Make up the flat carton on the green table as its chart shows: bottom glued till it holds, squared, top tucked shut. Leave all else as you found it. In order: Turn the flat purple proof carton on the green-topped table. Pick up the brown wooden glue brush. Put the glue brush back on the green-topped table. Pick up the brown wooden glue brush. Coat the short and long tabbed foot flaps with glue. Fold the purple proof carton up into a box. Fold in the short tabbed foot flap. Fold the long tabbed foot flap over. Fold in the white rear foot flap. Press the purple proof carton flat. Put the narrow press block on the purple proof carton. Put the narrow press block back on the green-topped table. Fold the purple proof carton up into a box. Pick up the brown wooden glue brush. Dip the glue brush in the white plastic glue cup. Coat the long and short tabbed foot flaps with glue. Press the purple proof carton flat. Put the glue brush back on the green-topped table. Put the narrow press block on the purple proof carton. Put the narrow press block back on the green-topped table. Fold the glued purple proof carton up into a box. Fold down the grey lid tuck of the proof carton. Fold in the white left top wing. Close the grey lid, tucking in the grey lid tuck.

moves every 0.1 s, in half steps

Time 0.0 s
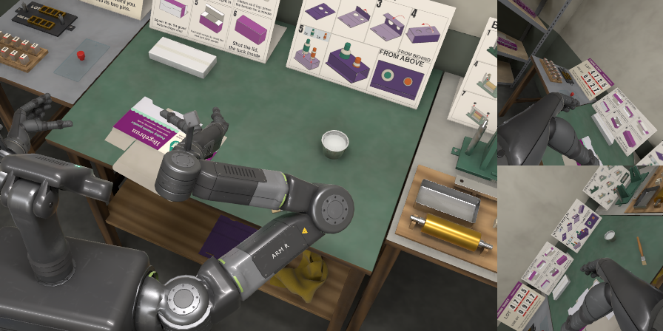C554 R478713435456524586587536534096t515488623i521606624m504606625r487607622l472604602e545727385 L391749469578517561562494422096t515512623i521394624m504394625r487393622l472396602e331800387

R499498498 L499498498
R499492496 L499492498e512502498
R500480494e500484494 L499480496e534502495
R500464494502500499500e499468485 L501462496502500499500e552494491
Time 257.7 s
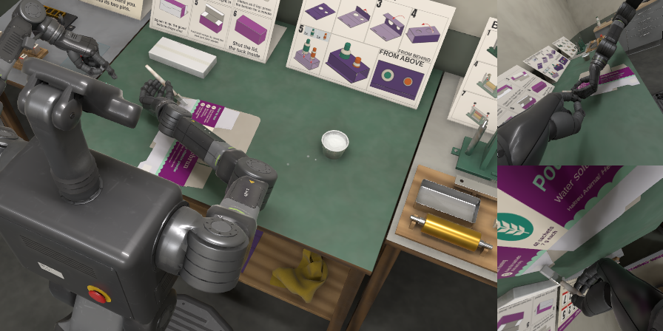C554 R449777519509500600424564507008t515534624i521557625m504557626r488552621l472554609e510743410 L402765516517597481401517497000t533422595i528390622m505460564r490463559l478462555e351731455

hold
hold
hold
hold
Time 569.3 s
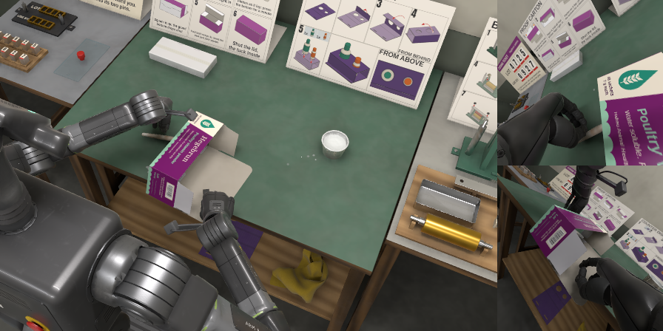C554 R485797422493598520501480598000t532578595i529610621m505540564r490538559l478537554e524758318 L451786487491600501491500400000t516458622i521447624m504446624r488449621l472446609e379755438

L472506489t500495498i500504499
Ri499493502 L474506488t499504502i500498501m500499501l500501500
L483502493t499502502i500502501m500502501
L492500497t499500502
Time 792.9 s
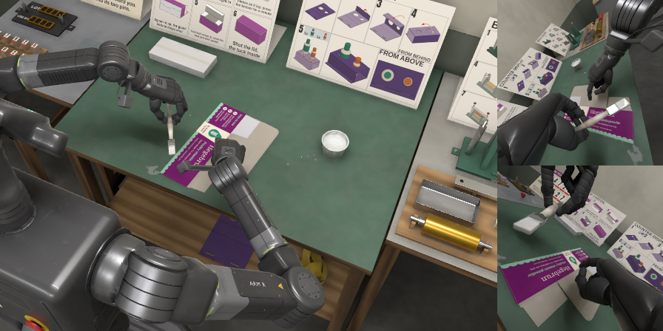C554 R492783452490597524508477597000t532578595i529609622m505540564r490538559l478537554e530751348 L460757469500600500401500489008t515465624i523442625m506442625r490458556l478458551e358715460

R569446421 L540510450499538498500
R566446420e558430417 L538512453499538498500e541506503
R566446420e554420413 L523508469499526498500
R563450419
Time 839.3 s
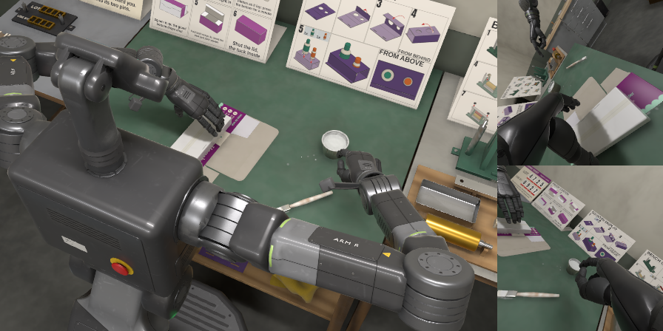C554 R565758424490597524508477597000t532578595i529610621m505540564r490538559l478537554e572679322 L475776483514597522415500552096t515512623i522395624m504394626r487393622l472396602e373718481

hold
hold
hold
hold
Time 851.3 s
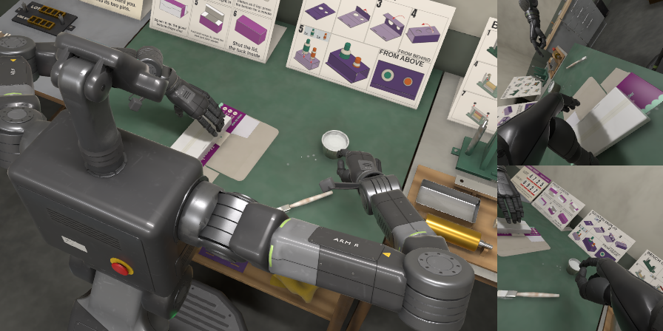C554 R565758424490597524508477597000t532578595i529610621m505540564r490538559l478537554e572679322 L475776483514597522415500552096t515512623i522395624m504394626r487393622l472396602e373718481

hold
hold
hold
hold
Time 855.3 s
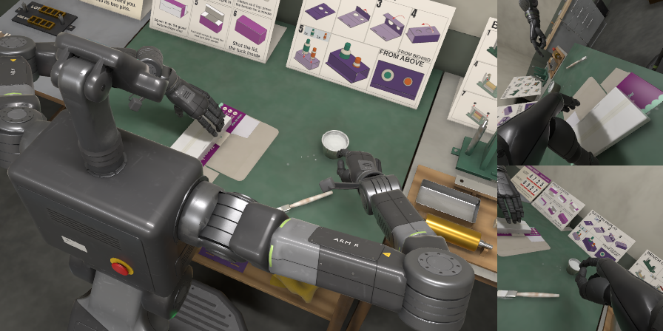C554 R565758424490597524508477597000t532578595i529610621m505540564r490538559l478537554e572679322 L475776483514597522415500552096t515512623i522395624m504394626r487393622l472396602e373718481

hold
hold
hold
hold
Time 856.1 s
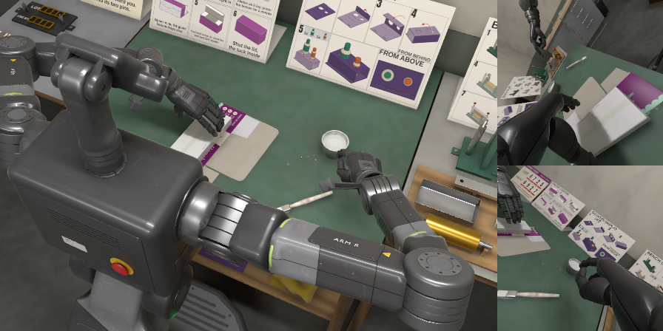C554 R565758424490597524508477597000t532578595i529610621m505540564r490538559l478537554e572679322 L475776483514597522415500552096t515512623i522395624m504394626r487393622l472396602e373718481

hold
hold
hold
hold
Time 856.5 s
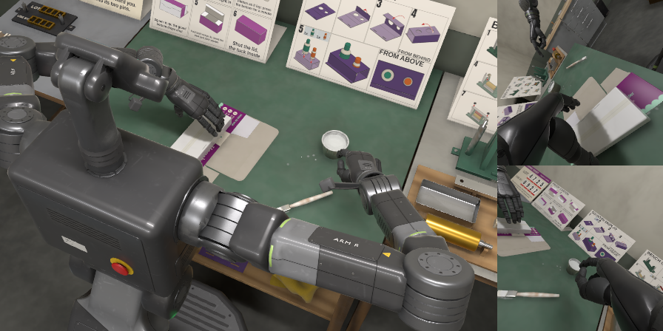C554 R565758424490597524508477597000t532578595i529610621m505540564r490538559l478537554e572679322 L475776483514597522415500552096t515512623i522395624m504394626r487393622l472396602e373718481

hold
hold
hold
hold
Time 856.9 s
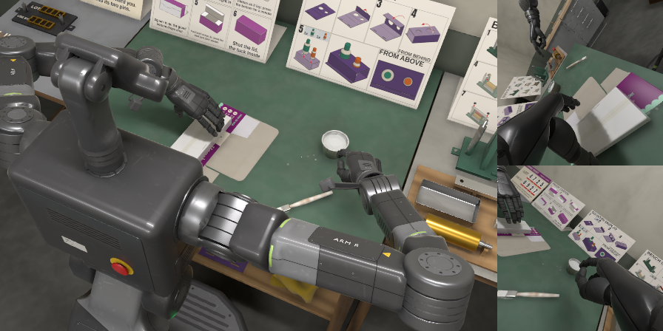C554 R565758424490597524508477597000t532578595i529610621m505540564r490538559l478537554e572679322 L475776483514597522415500552096t515512623i522395624m504394626r487393622l472396602e373718481

hold
hold
hold
hold
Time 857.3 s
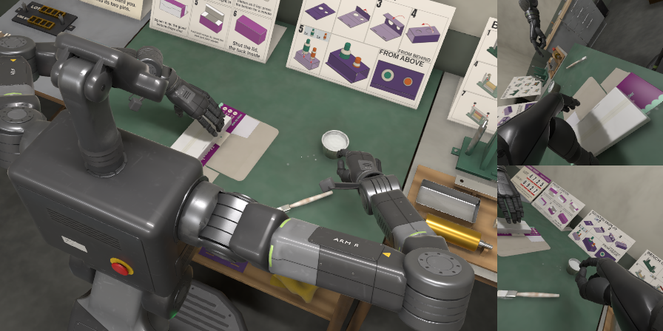C554 R565758424490597524508477597000t532578595i529610621m505540564r490538559l478537554e572679322 L475776483514597522415500552096t515512623i522395624m504394626r487393622l472396602e373718481

hold
hold
hold
hold
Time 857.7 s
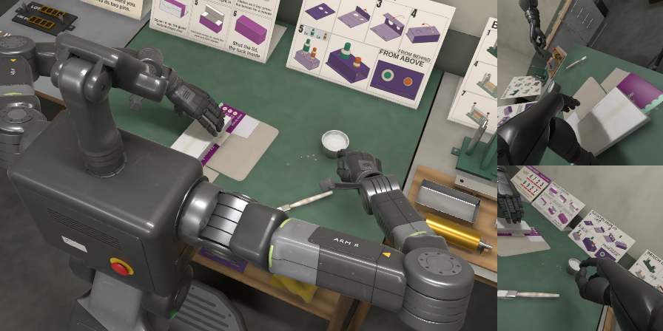C554 R565758424490597524508477597000t532578595i529610621m505540564r490538559l478537554e572679322 L475776483514597522415500552096t515512623i522395624m504394626r487393622l472396602e373718481

hold
hold
hold
hold
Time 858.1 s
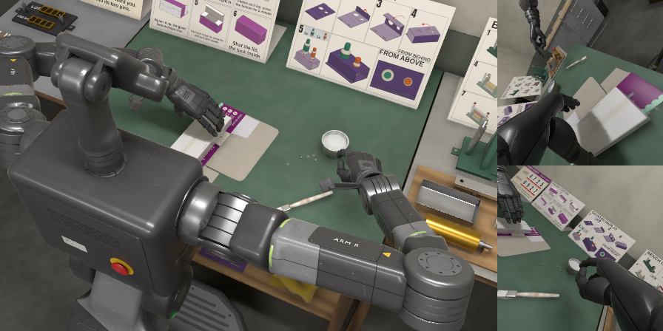C554 R565758424490597524508477597000t532578595i529610621m505540564r490538559l478537554e572679322 L475776483514597522415500552096t515512623i522395624m504394626r487393622l472396602e373718481

hold
hold
hold
hold
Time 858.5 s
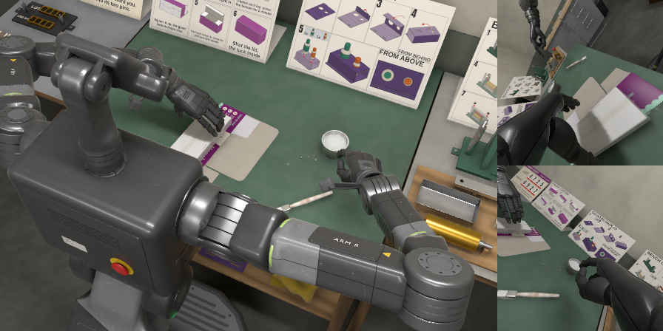C554 R565758424490597524508477597000t532578595i529610621m505540564r490538559l478537554e572679322 L475776483514597522415500552096t515512623i522395624m504394626r487393622l472396602e373718481

hold
hold
hold
hold
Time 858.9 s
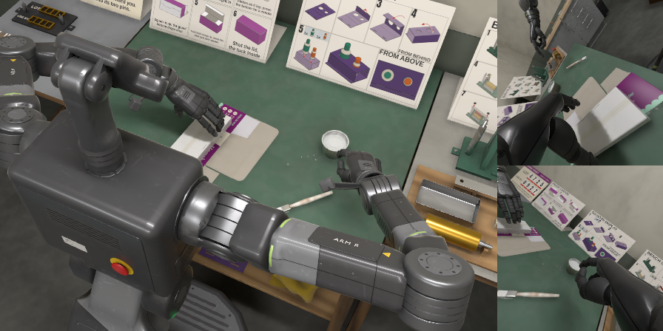C554 R565758424490597524508477597000t532578595i529610621m505540564r490538559l478537554e572679322 L475776483514597522415500552096t515512623i522395624m504394626r487393622l472396602e373718481

hold
hold
hold
hold
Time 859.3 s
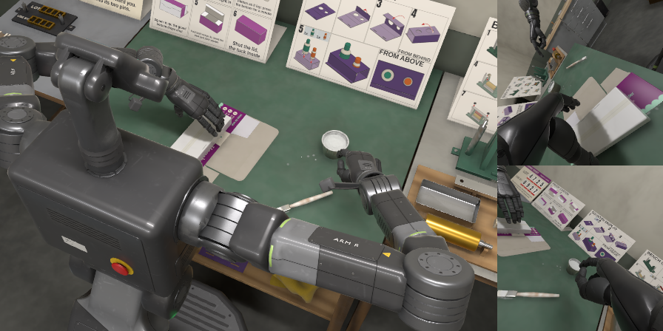C554 R565758424490597524508477597000t532578595i529610621m505540564r490538559l478537554e572679322 L475776483514597522415500552096t515512623i522395624m504394626r487393622l472396602e373718481

hold
hold
hold
hold
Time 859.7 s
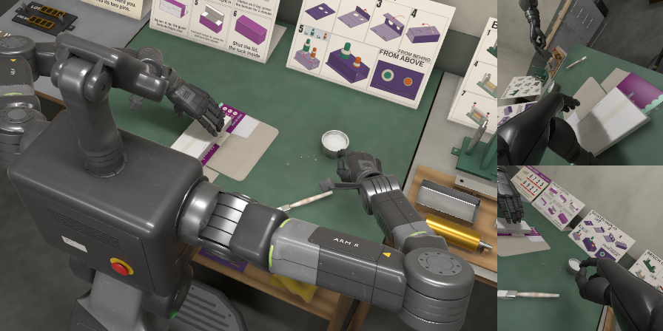C554 R565758424490597524508477597000t532578595i529610621m505540564r490538559l478537554e572679322 L475776483514597522415500552096t515512623i522395624m504394626r487393622l472396602e373718481

hold
hold
hold
hold
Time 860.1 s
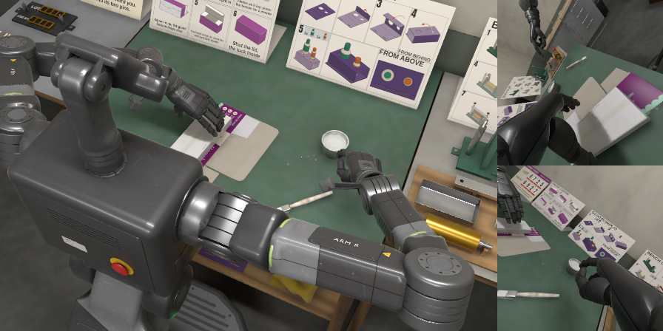C554 R565758424490597524508477597000t532578595i529610621m505540564r490538559l478537554e572679322 L475776483514597522415500552096t515512623i522395624m504394626r487393622l472396602e373718481

hold
hold
hold
hold
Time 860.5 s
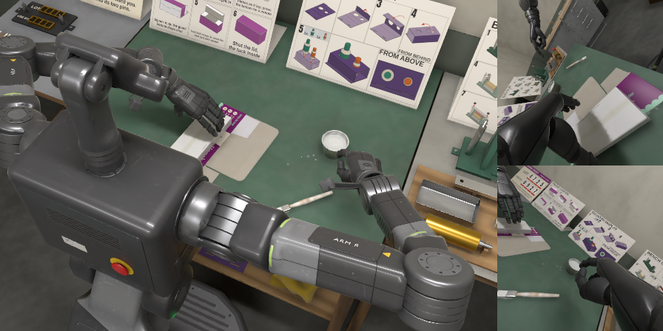C554 R565758424490597524508477597000t532578595i529610621m505540564r490538559l478537554e572679322 L475776483514597522415500552096t515512623i522395624m504394626r487393622l472396602e373718481

hold
hold
hold
hold
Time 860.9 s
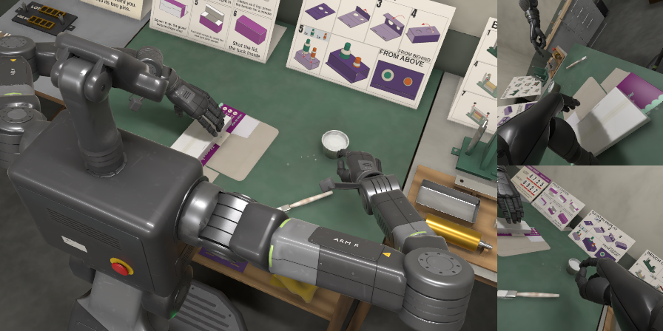C554 R565758424490597524508477597000t532578595i529610621m505540564r490538559l478537554e572679322 L475776483514597522415500552096t515512623i522395624m504394626r487393622l472396602e373718481

hold
hold
hold
hold
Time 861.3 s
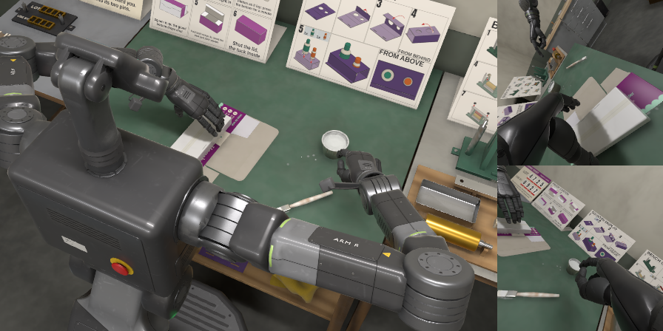C554 R565758424490597524508477597000t532578595i529610621m505540564r490538559l478537554e572679322 L475776483514597522415500552096t515512623i522395624m504394626r487393622l472396602e373718481

hold
hold
hold
hold
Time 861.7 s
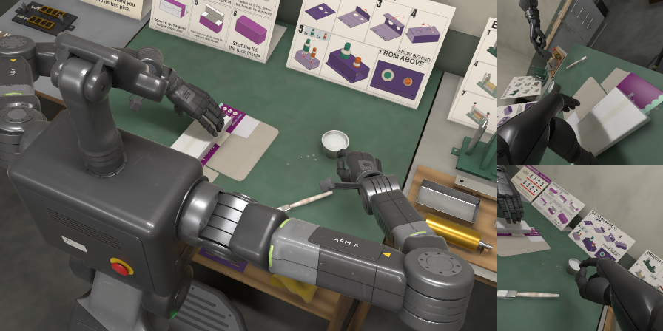C554 R565758424490597524508477597000t532578595i529610621m505540564r490538559l478537554e572679322 L475776483514597522415500552096t515512623i522395624m504394626r487393622l472396602e373718481

hold
hold
hold
hold
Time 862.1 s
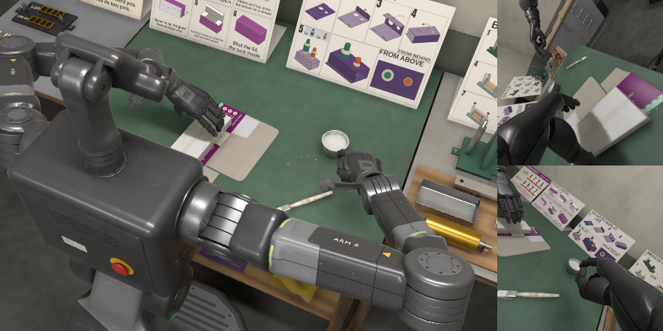C554 R565758424490597524508477597000t532578595i529610621m505540564r490538559l478537554e572679322 L475776483514597522415500552096t515512623i522395624m504394626r487393622l472396602e373718481

hold
hold
hold
hold
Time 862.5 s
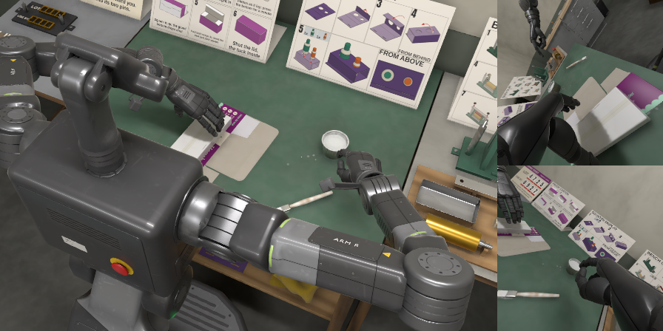C554 R565758424490597524508477597000t532578595i529610621m505540564r490538559l478537554e572679322 L475776483514597522415500552096t515512623i522395624m504394626r487393622l472396602e373718481

hold
hold
hold
hold
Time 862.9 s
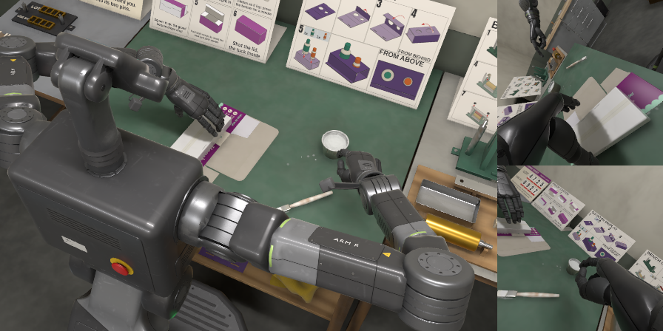C554 R565758424490597524508477597000t532578595i529610621m505540564r490538559l478537554e572679322 L475776483514597522415500552096t515512623i522395624m504394626r487393622l472396602e373718481

hold
hold
hold
hold
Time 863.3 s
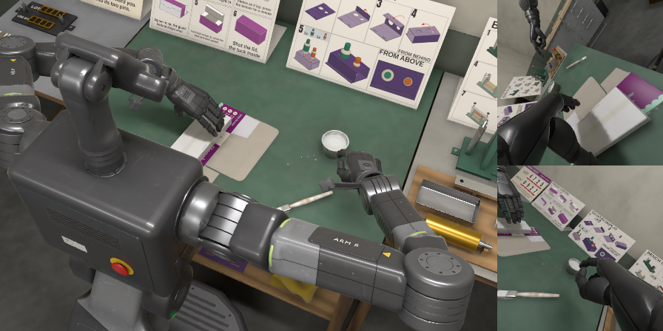C554 R565758424490597524508477597000t532578595i529610621m505540564r490538559l478537554e572679322 L475776483514597522415500552096t515512623i522395624m504394626r487393622l472396602e373718481

hold
hold
hold
hold
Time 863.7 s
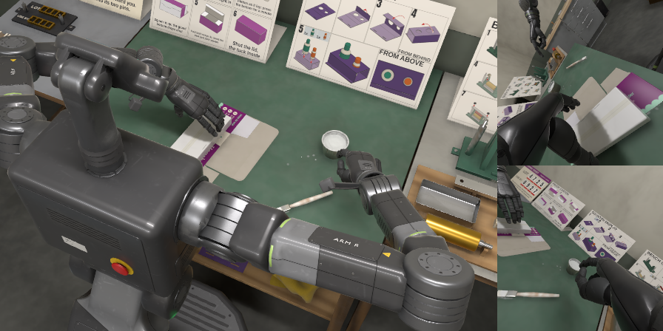C554 R565758424490597524508477597000t532578595i529610621m505540564r490538559l478537554e572679322 L475776483514597522415500552096t515512623i522395624m504394626r487393622l472396602e373718481

hold
hold
hold
hold
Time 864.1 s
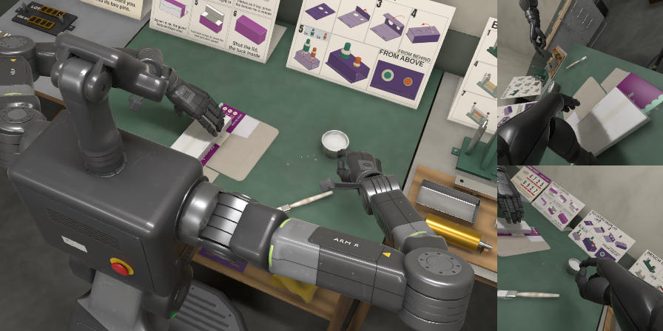C554 R565758424490597524508477597000t532578595i529610621m505540564r490538559l478537554e572679322 L475776483514597522415500552096t515512623i522395624m504394626r487393622l472396602e373718481

hold
hold
hold
hold
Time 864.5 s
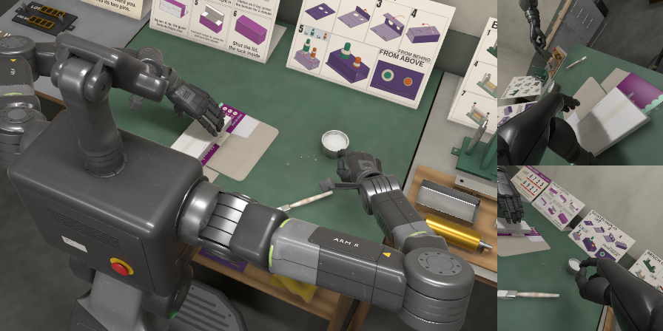C554 R565758424490597524508477597000t532578595i529610621m505540564r490538559l478537554e572679322 L475776483514597522415500552096t515512623i522395624m504394626r487393622l472396602e373718481

hold
hold
hold
hold
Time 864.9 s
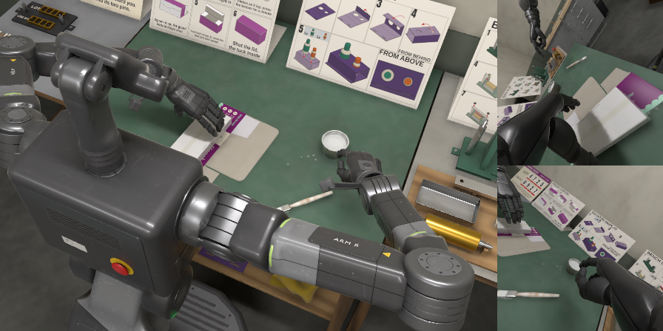C554 R565758424490597524508477597000t532578595i529610621m505540564r490538559l478537554e572679322 L475776483514597522415500552096t515512623i522395624m504394626r487393622l472396602e373718481

hold
hold
hold
hold
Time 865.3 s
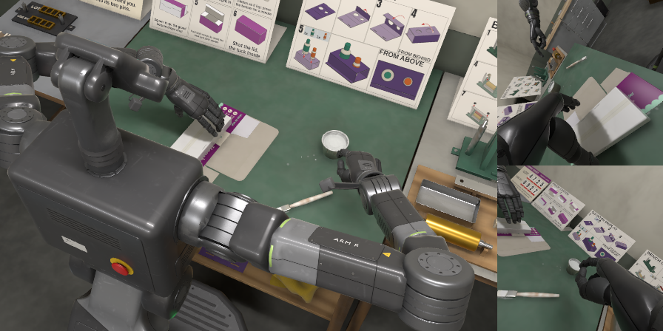C554 R565758424490597524508477597000t532578595i529610621m505540564r490538559l478537554e572679322 L475776483514597522415500552096t515512623i522395624m504394626r487393622l472396602e373718481

hold
hold
hold
hold
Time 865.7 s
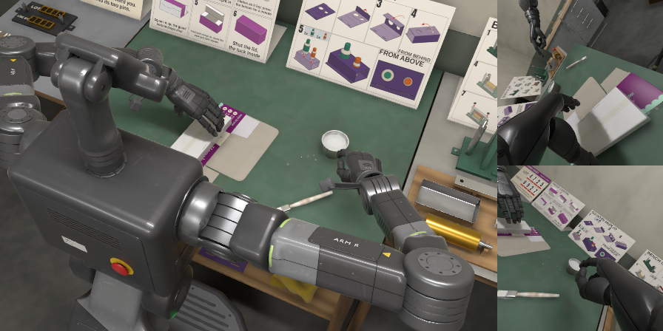C554 R565758424490597524508477597000t532578595i529610621m505540564r490538559l478537554e572679322 L475776483514597522415500552096t515512623i522395624m504394626r487393622l472396602e373718481

hold
hold
hold
hold
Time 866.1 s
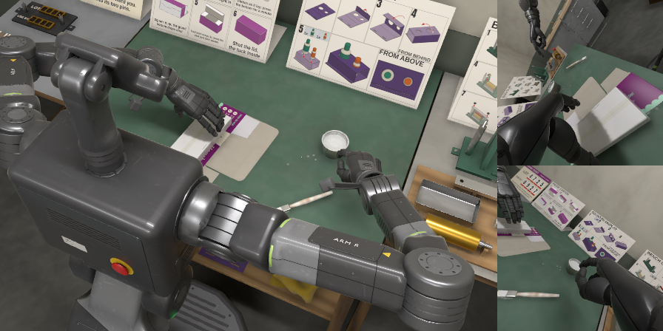C554 R565758424490597524508477597000t532578595i529610621m505540564r490538559l478537554e572679322 L475776483514597522415500552096t515512623i522395624m504394626r487393622l472396602e373718481

hold
hold
hold
hold
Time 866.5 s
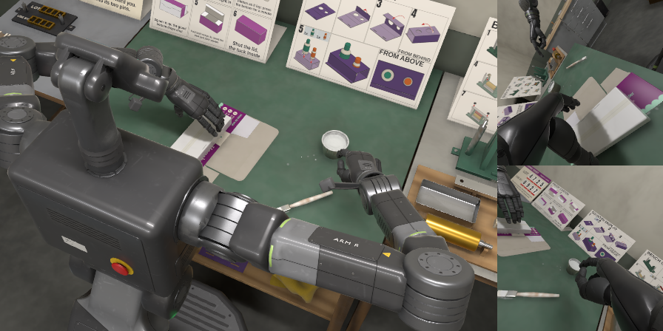C554 R565758424490597524508477597000t532578595i529610621m505540564r490538559l478537554e572679322 L475776483514597522415500552096t515512623i522395624m504394626r487393622l472396602e373718481

hold
hold
hold
hold
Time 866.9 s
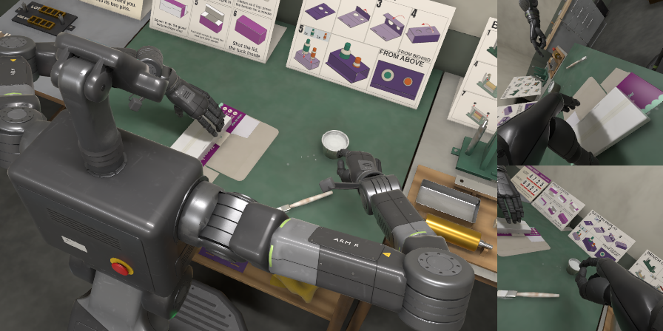C554 R565758424490597524508477597000t532578595i529610621m505540564r490538559l478537554e572679322 L475776483514597522415500552096t515512623i522395624m504394626r487393622l472396602e373718481

hold
hold
hold
hold
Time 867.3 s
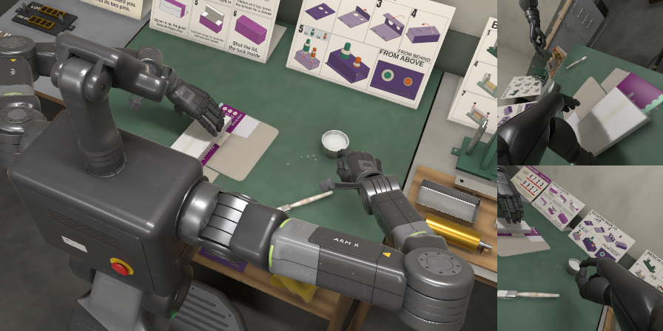C554 R565758424490597524508477597000t532578595i529610621m505540564r490538559l478537554e572679322 L475776483514597522415500552096t515512623i522395624m504394626r487393622l472396602e373718481

hold
hold
hold
hold
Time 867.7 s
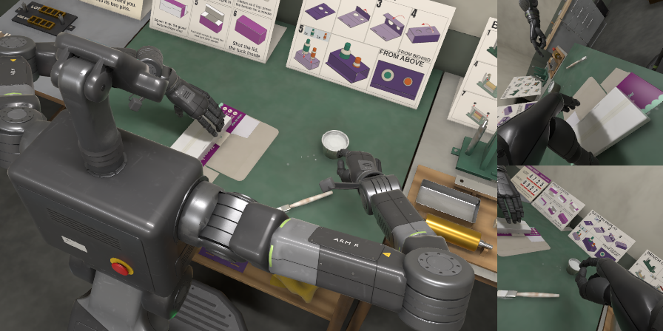C554 R565758424490597524508477597000t532578595i529610621m505540564r490538559l478537554e572679322 L475776483514597522415500552096t515512623i522395624m504394626r487393622l472396602e373718481

hold
hold
hold
hold
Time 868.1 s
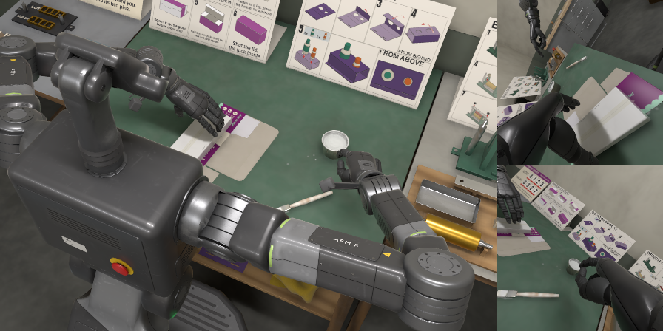C554 R565758424490597524508477597000t532578595i529610621m505540564r490538559l478537554e572679322 L475776483514597522415500552096t515512623i522395624m504394626r487393622l472396602e373718481

hold
hold
hold
hold
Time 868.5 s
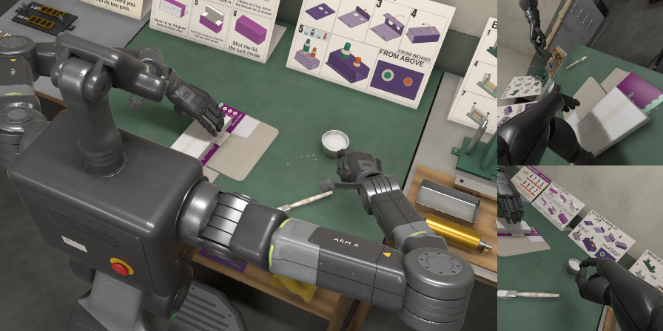C554 R565758424490597524508477597000t532578595i529610621m505540564r490538559l478537554e572679322 L475776483514597522415500552096t515512623i522395624m504394626r487393622l472396602e373718481

hold
hold
hold
hold
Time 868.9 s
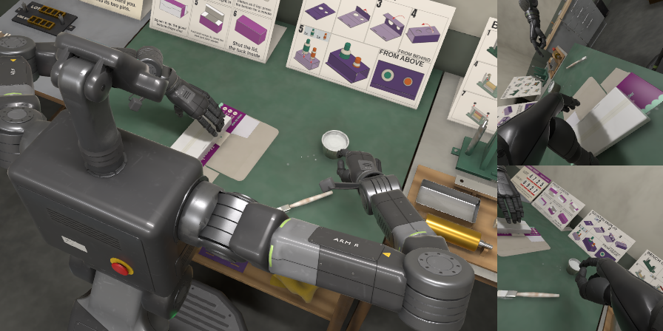C554 R565758424490597524508477597000t532578595i529610621m505540564r490538559l478537554e572679322 L475776483514597522415500552096t515512623i522395624m504394626r487393622l472396602e373718481

hold
hold
hold
hold
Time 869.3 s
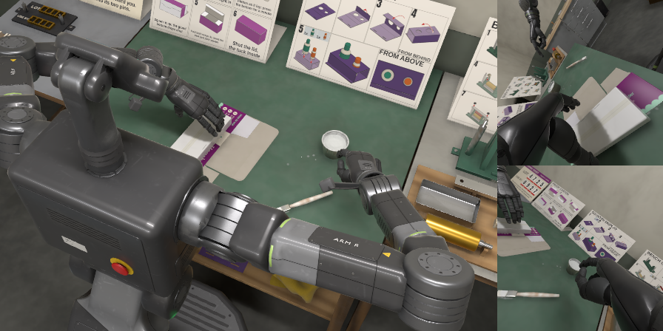C554 R565758424490597524508477597000t532578595i529610621m505540564r490538559l478537554e572679322 L475776483514597522415500552096t515512623i522395624m504394626r487393622l472396602e373718481

hold
hold
hold
hold
